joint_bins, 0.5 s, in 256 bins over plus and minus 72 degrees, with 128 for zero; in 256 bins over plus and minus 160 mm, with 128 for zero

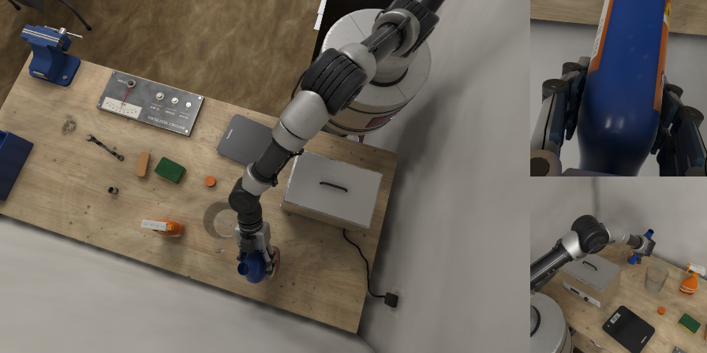R joints 71 61 73 71 37 -83, 398 -618 178, 68 -23 -69, 57 76 30, 59. Torso joints 230. Camera 350 -570 1108, -19 10 -98, 46 89 0

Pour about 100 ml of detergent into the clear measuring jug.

137 122 145 137 143 141 106 128
